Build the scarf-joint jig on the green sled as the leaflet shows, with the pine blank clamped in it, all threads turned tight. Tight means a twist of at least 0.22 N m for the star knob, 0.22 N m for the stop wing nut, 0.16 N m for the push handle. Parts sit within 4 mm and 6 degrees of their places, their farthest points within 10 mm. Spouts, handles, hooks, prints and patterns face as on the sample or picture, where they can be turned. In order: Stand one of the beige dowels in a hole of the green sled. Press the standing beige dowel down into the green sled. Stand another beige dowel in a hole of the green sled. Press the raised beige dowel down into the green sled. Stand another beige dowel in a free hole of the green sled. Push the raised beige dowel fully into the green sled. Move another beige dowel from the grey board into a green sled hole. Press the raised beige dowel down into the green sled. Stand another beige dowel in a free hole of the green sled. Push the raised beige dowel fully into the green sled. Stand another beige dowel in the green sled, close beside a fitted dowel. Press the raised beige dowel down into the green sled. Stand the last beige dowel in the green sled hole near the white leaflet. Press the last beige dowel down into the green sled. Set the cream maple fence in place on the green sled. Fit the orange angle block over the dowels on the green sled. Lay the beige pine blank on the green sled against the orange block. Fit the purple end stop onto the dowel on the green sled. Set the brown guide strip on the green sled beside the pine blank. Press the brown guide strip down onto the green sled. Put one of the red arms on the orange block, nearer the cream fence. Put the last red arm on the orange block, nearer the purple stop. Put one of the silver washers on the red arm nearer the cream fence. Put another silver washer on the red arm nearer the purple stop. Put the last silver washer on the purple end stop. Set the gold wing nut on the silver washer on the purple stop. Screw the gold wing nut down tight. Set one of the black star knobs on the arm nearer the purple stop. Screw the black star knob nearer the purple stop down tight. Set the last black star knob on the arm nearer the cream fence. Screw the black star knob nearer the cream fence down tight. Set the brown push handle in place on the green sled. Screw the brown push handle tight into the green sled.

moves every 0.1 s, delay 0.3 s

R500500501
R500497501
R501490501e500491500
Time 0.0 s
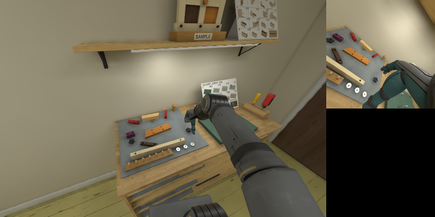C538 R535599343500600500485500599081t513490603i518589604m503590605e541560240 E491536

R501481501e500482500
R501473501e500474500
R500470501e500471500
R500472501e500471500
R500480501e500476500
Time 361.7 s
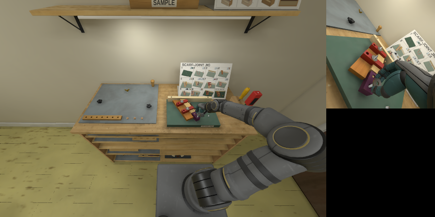C551 R564652362500600501475499597019t513523605i520553605m505555605e580565270 E500549

R500505501
R501504501
R501504500
R500503500
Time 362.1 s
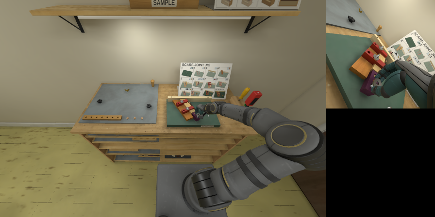C551 R564654362501600502475498597019t513523605i520553605m505555605e579565271 E500549

hold
hold
hold
hold
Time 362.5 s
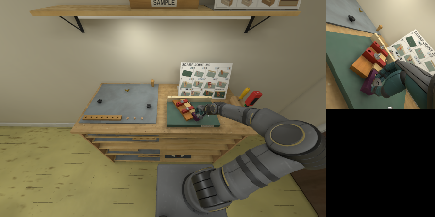C551 R564655362501600502475498597019t513523605i520553605m505555605e579566272 E500549

R500502501500500499500
R500504501
R500506500
R500506500
R500505500
hold
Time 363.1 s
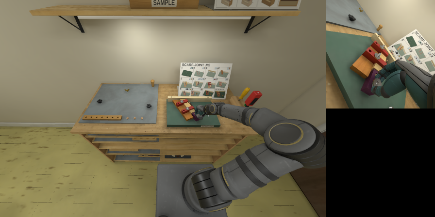C551 R564656363501600502475498597019t513523605i520553605m505555605e579565272 E500549

hold
hold
hold
Rt500504499i500499500m500498499
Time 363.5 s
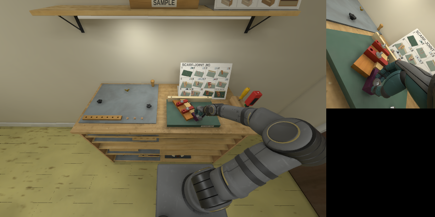C551 R564657362502600502475498597019t513523605i520553605m505555605e579566273 E500549

Rt500499500i500499500m500499500
Ri500501500m500501500
Rt500498500i500502500m500502500
Rt500498500i500503500m500503500
Rt500497500i500504500m500503500
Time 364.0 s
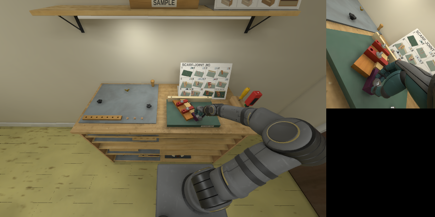C551 R564657362502600502475498597020t513521605i520554605m505555605e579566273 E500549

Rt500496500i500506500m500505500
hold
hold
hold
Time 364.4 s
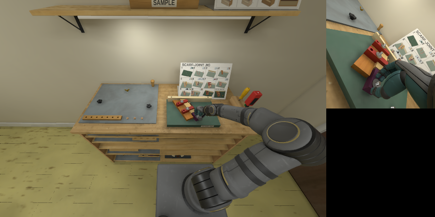C551 R564657362502600502475498597026t513519605i520557605m505558605e579566273 E500549

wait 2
R501499501
R501497501
R500492501
R499485501
R493476505
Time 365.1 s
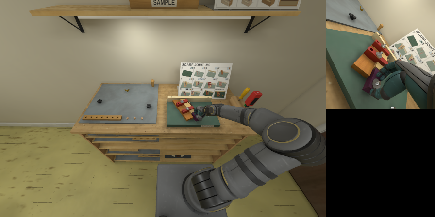C551 R564657362502600502475498597032t513517605i520561605m505561605e579566273 E500549

R484467514
R471466524
R460473533499500500500
R452483539
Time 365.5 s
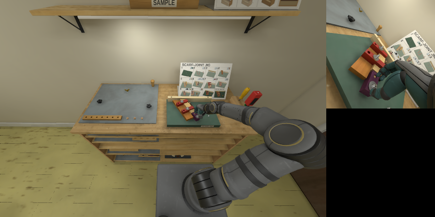C551 R563652363502600502475498597032t513517605i520561605m505561605e578565272 E500549

R449492542499500501500
R447496544e478510543
R447499544
R447500544
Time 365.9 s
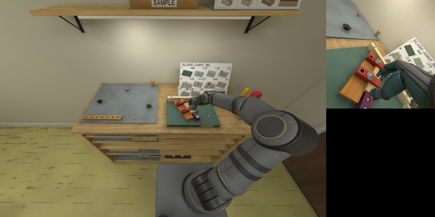C551 R551644373502600501475499597032t513517605i520561605m505561605e572563277 E500549

R447500543
R447500543500501501500
R447499543
R449500542
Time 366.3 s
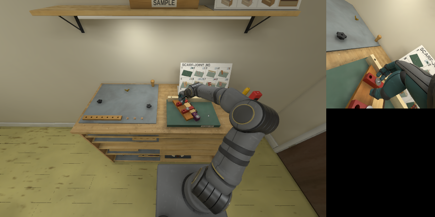C551 R534644387501600501475500597032t513517605i520561605m505561605e565567291 E500549

R452500539500500500500
R460500532
R470500524
R482500515
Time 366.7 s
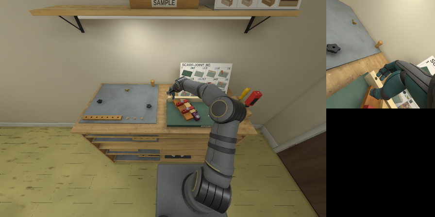C551 R518644401500600500476500597032t513517605i520561605m505561605e556575304 E500549

hold
R497499503
hold
hold
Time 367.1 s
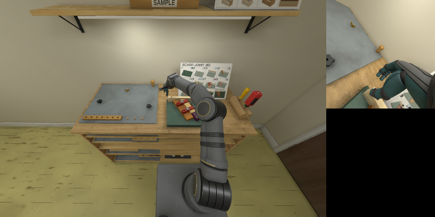C551 R509644408500600500476500597032t513517605i520561605m505561605e547583312 E500549

hold
hold
hold
R501499499
hold
R502499499
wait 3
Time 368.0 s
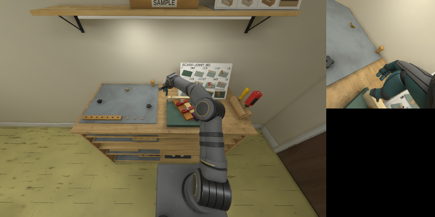C551 R508644408500600500476500597032t513517605i520561605m505561605e547584312 E500549

hold
B502505500
B506513500
B511523500
B515532500
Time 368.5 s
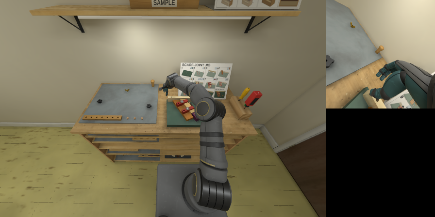C551 R508644408500600500476500597032t513517605i520561605m505561605e547584312 E500549

B519541500
B522548500
B526554500
B528560500
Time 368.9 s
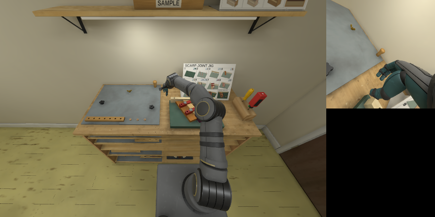C551 R508644408500600500476500597032t513517605i520561605m505561605e546584312 E500549

B530564500
B531566500
B531567500
B531566500
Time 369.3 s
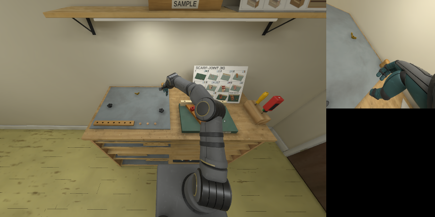C551 R508644408500600500476500597032t513517605i520561605m505561605e546584312 E500549

B530564499
B529561499
B526556500
B523549500
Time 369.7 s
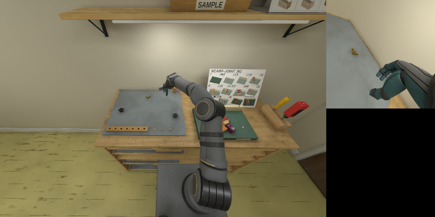C551 R508644408500600500476500597032t513517605i520561605m505561605e547584312 E500549

B519542500
B516534500
B512525500
B507515500
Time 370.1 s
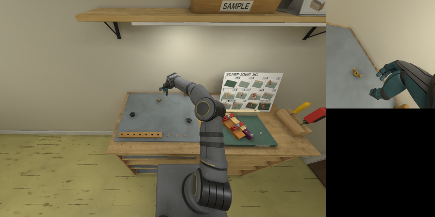C551 R509644408500600500476500597032t513517605i520561605m505561605e547584312 E500549

hold
hold
R501499499
hold
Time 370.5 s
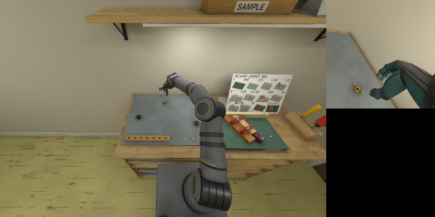C551 R509644408500600500476500597032t513517605i520561605m505561605e548584311 E500549

hold
hold
hold
R499509500
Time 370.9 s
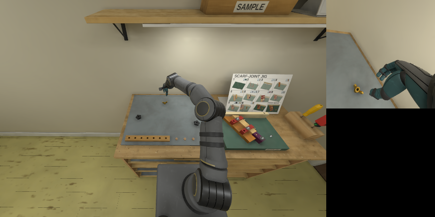C551 R508644408500600500476500597032t513517605i520561605m505561605e547584312 E500549

R497519500
R497535500
R498545500
R499543500
R500533500
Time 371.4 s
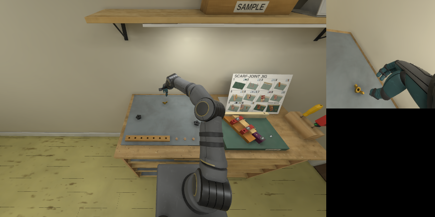C551 R508646408500600500476500597032t513517605i520561605m505561605e546584312 E500549

R500519500
hold
R500503500
hold
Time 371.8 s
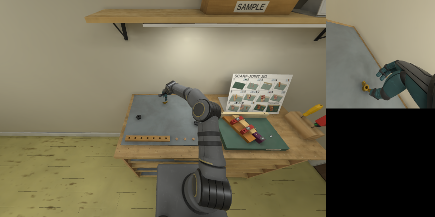C551 R507659409500600500476500597032t513517605i520561605m505561605e545589315 E500549

hold
hold
R500503497500502500500t500503500i500499501m500499500
R500507495500503500500t500508499i499499500m500498499
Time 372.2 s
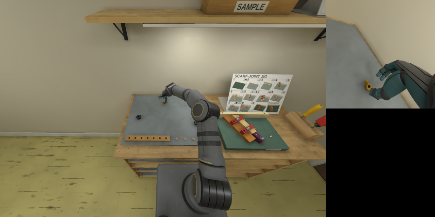C551 R507661409500600500476500597032t513517605i520561605m505561605e545590315 E500549

R500514495t500504500m500498500
R501519497t500503500i500498500m500499500
R501520499t500505499i500497500m500497500
R501518500t500501500i500501500m500499500
R500513500t500499500i500499500m500498500
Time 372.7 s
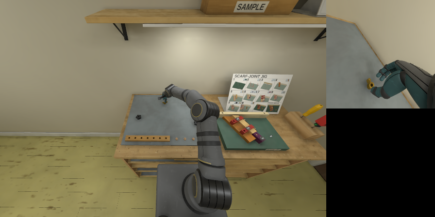C551 R507664407500600500478500598026t513522605i520560605m505560605e544589315 E500549

R501508500i500499500
hold
hold
hold
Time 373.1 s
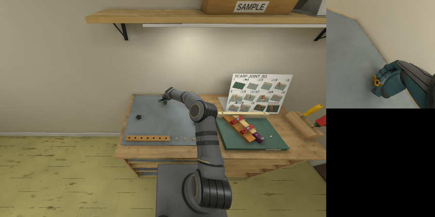C551 R507670407500600500478500598023t513523605i520559605m505558605e543591316 E500549

Rt500503500i500498500m500498500
Rt500505500i500495500m500495500
Rt500505500
Rt500505500i500495500m500495500
Rt500505500i500495500m500495500
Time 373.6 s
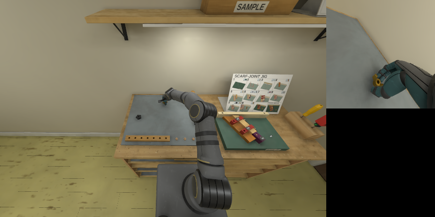C551 R507670407500600500478500598022t513522605i520557605m505557605e543592316 E500549

Rt500505500i500495500m500495500
Rt500502500i500499500m500499500
Rt501506498i499498499m500499499
Rt501511496i499497498m500497498
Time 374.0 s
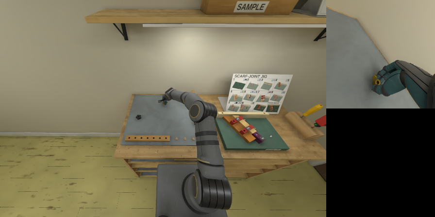C551 R507670407500600500478500598012t513527605i520551606m505551606e543592316 E500549

Ri499496498
R500498500t501511497i499494498m500494498
R500491500t501510497
R500480500t500508498m500495498
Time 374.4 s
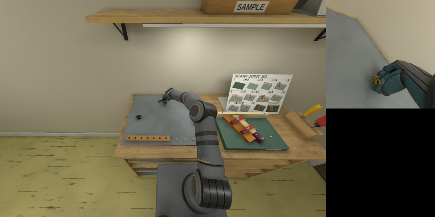C551 R507670407500600500479500598010t513528605i520552605m505551605e543592316 E500549

R501462498t500507498i499495499m500497499
R502448496
R503443489500495500500
R503448483500490500500e522474483
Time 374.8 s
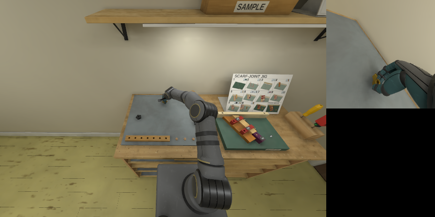C551 R507667407500600500479500598010t513528605i520551605m506550605e543591316 E500549

R504462480499484500500
R504475481499479500500t501508497m499496498
R504485483499477500500t501509497i500494498
R504490483500475500500t501510497m500495498
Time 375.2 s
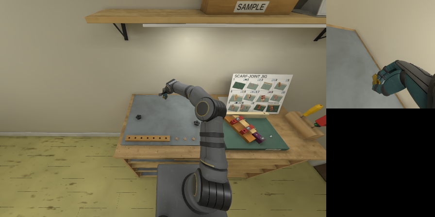C551 R507651404500600500473500596010t513528605i520551606m506550606e547582311 E500549

R504492483500475501500i499494498
R503494482500475501500t500507498i499496499m500497499
R504495483499475501500t500508498
R503496483500475500500
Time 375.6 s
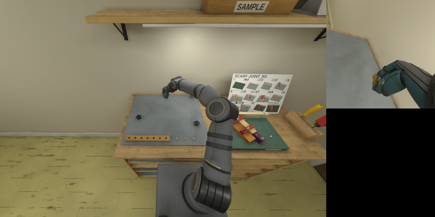C551 R508645398501600500450500587010t513528604i521551605m505550605e556581308 E500549

R504497482500475500500t500507498
R504498482500475500500
R504499481500475500500
R504499482500475500500
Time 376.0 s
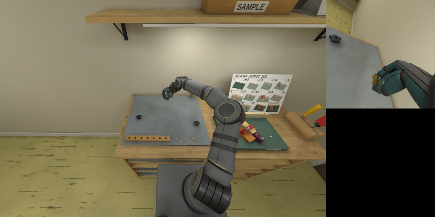C551 R509644393500600500429500570010t513528605i520551606m505550605e564583308 E500549

R504500482499475500500
R504499482499475501500
R504500482499475500500
R503500482500475500500
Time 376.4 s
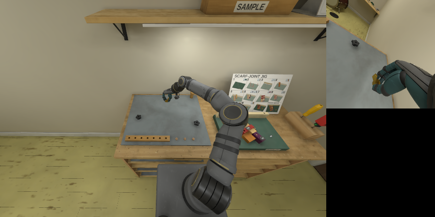C551 R510644387500600501412500548010t513528605i520551606m505550605e569587307 E500549

R503500482500475500500
R504500482500475500500
R504499482499476500500e502513504
R504499482499476500500
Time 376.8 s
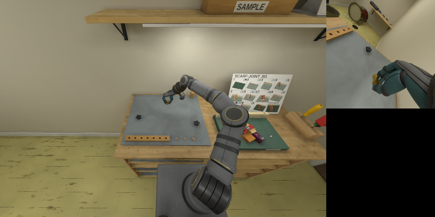C551 R511644381500600500403500523010t513528605i520551606m505550605e572591308 E500549

R503499482499476500500
R503500481500475500500
R504500481500475500500
R504500481500475500500
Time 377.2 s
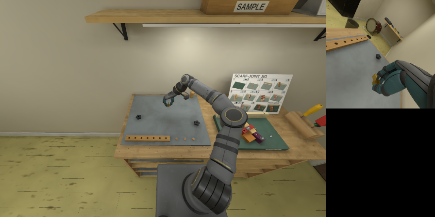C551 R512644376500600500400500496010t513528605i520551606m505550605e572595309 E500549

R504499480500476500500
R504499478499477500500
R504499477499482500500
R504500479499488500500
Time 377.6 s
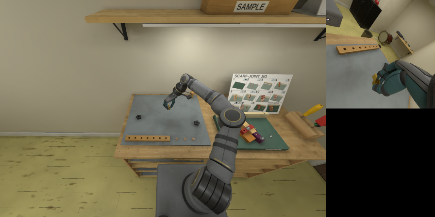C551 R513644370500600500405500469010t513528605i520551606m505550605e572597310 E500549

R503500486
hold
hold
hold
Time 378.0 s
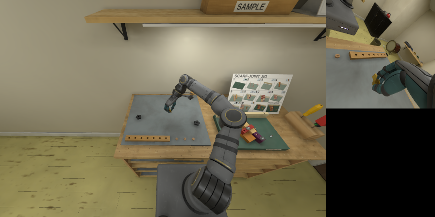C551 R515644363500600500412500452010t513528605i520551606m505550605e573597310 E500549

hold
B499498500
B498493500
B496486500
B494478500
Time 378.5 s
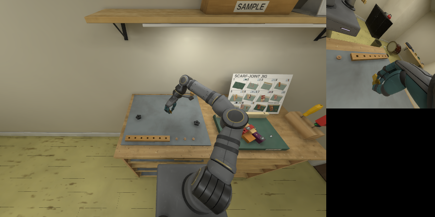C551 R515644362500600500413500451010t513528605i520551606m505550605e574596309 E500549

B491470500
B489463500
B487456500
B485450500
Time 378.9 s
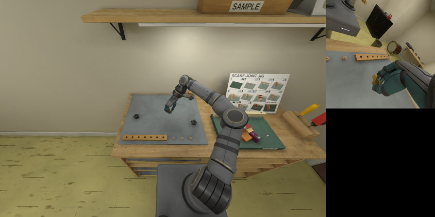C551 R515644362500600500413500451010t513528605i520551606m505550605e573596309 E500549

B483444500
B482439499
B481435499
Rt501507498i499495498 B480432500
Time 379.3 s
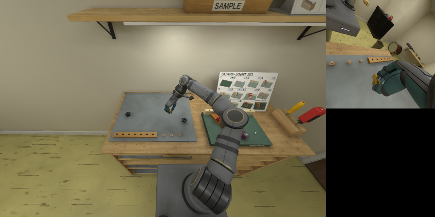C551 R515644362500600500413500451010t513528605i520551606m505550605e571596310 E500549

B479429500
B478427500
B478425499
B478425500
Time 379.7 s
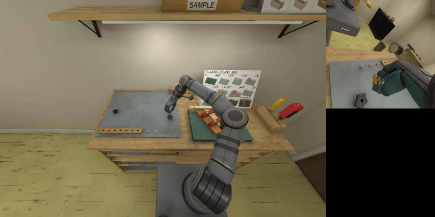C551 R515644362500600500413500451010t513528605i520551605m505550605e570596310 E500549

B478426500
B478428500
B479431499
B481434499
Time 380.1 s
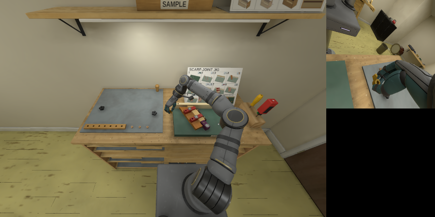C551 R515644362500600500413500451010t513528605i520551605m505550605e570596310 E500549

B482438500
B483442500
B484447500
B486453500
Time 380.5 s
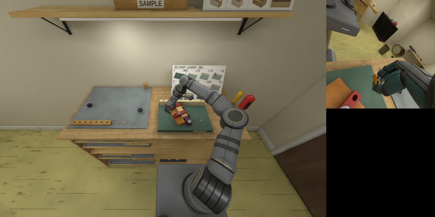C551 R515644362500600500413500451010t513528605i520551605m505550605e570596310 E500549

B488460500
B491468500
B493475500
B495483500
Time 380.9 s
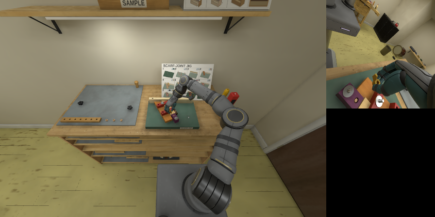C551 R515644362500600500413500451010t513528605i520551605m505550605e571596310 E500549

B497490500
hold
hold
hold
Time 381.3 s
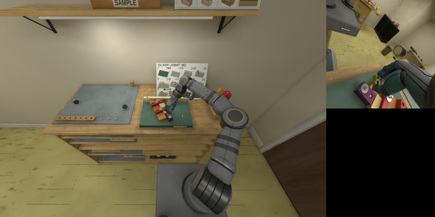C551 R515644362500600500413500451010t513528605i520551605m505550605e573596309 E500549

hold
hold
R501506500
R501513500
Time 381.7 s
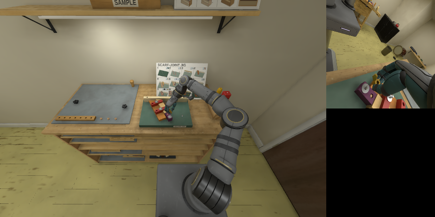C551 R515644362500600500413500451010t513528605i520551605m505550605e574596309 E500549

R501517500
R501516500
R501511500
hold
R500502500
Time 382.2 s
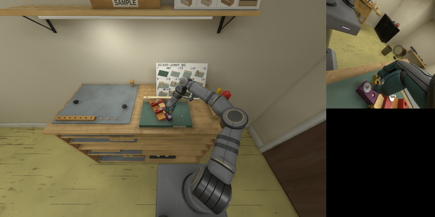C551 R515647362500600500413500451010t513528605i520551605m505550605e574597309 E500549

hold
hold
hold
hold
